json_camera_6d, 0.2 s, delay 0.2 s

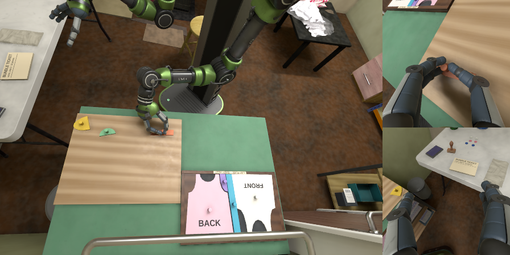R -498 -379 680, -74 60 30, -56 -80 24, 126, tips 0 -75 146, 12 74 147, -12 74 147. L -130 15 776, 43 77 48, -89 45 9, 5, tips 0 12 145, 12 -9 147, -12 -13 147. Base. Camera 766, 15 -38 -91
{"right": {"position": [-0.498, -0.379, 0.680], "rotation": [-0.385, -0.005, -0.923, -0.556, -0.797, 0.236], "gripper": 0.126, "thumb": [0.000, -0.075, 0.146], "index": [0.012, 0.074, 0.147], "middle": [-0.012, 0.074, 0.147]}, "left": {"position": [-0.130, 0.015, 0.776], "rotation": [0.148, 0.461, -0.875, -0.891, 0.447, 0.085], "gripper": 0.005, "thumb": [0.000, 0.012, 0.145], "index": [0.012, -0.009, 0.147], "middle": [-0.012, -0.013, 0.147]}, "base": [0.000, 0.000, 0.000]}

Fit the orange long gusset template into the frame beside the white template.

{"right": {"position": [-0.498, -0.379, 0.680], "rotation": [-0.385, -0.005, -0.923, -0.556, -0.797, 0.236], "gripper": 0.126, "thumb": [0.000, -0.075, 0.146], "index": [0.012, 0.074, 0.147], "middle": [-0.012, 0.074, 0.147]}, "left": {"position": [-0.128, 0.013, 0.769], "rotation": [0.147, 0.463, -0.874, -0.891, 0.446, 0.087], "gripper": 0.000, "thumb": [0.000, 0.002, 0.142], "index": [0.012, -0.002, 0.144], "middle": [-0.012, -0.004, 0.144]}, "base": [0.000, 0.000, 0.000]}
